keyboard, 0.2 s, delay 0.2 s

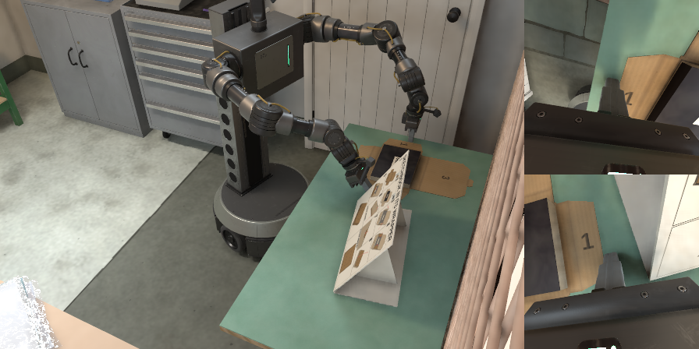R 321 1286 1388, 52 82 -24, -41 -1 -91, 0. L 534 1290 1705, 0 100 1, -41 1 -91, 0. Base. Camera 2062, -4 65 76, 100 6 0

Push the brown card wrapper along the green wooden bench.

R> d1 r1 L> a1 r2
